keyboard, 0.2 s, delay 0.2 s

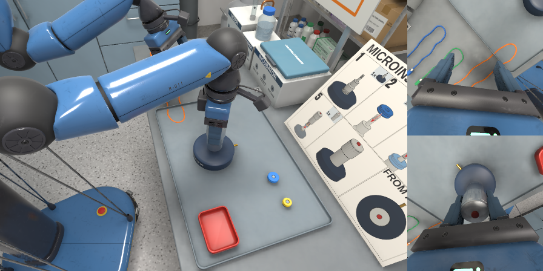R 48 462 377, 0 100 0, -18 0 -98, 46. L -53 442 613, 42 90 -6, -53 20 -82, 83. Camera 564, 3 79 62, 100 -4 0

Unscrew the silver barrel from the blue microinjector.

R> r2 x10
